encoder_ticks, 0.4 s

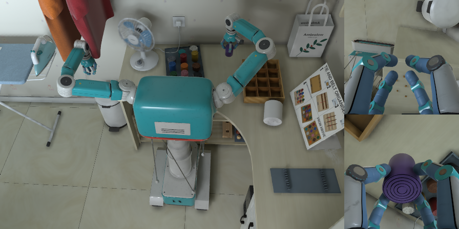R joints 116 71 -98 93 -64 87 131, 494 -300 229, 1 0 -100, -1 100 0, 45, tips 0 -29 123, 29 0 123, 0 30 123, -29 0 123. L joints 91 126 -82 114 -70 92 60, 278 558 198, -1 1 -100, 60 80 0, 20, tips 0 17 123, 17 0 123, 0 -17 123, -17 0 123. Torso joints 321. Base. Camera -1025 -190 1621, 57 12 -81, 11 -99 -7
3370,2857,937,3108,1315,3040,3539,45,0,-29,123,29,0,123,0,30,123,-29,0,123,3088,3487,1111,3348,1248,3098,2735,20,0,17,123,17,0,123,0,-17,123,-17,0,123,321,0,0,2048

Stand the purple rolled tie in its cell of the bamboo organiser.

3309,2980,944,3152,1267,3029,3277,30,0,-18,120,12,2,117,2,12,116,-14,2,118,3088,3489,1110,3350,1248,3097,2735,20,0,17,123,17,0,123,0,-16,123,-16,0,123,321,0,0,2048
